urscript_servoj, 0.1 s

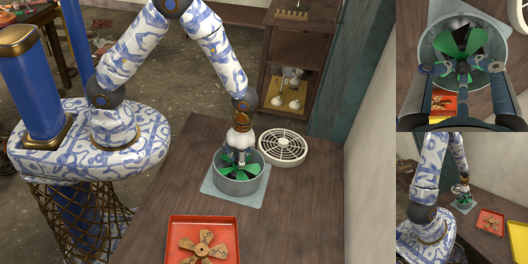R joints -3 32 -4 119 6 28 17, 462 1 91, 2 1 -100, 92 -39 1, 24, tips 0 -19 146, 22 5 146, -14 12 145. Torso joints 579. Base. Camera 404 -755 879, -8 74 -66, 99 10 0
servoj([-0.0588, 0.5542, -0.0760, 2.0778, 0.1119, 0.4959, 0.2958])
rq_move(212)
set_thumb([0.000, -0.019, 0.146])
set_index([0.022, 0.005, 0.146])
set_middle([-0.014, 0.012, 0.145])
set_torso([0.579])
set_base([0.000, 0.000, 0.0000])

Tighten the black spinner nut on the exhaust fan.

servoj([-0.0621, 0.5539, -0.0811, 2.0748, 0.1121, 0.5022, 0.3045])
rq_move(234)
set_thumb([0.000, -0.019, 0.145])
set_index([0.021, 0.005, 0.145])
set_middle([-0.013, 0.011, 0.145])
set_base([0.000, 0.000, -0.0004])
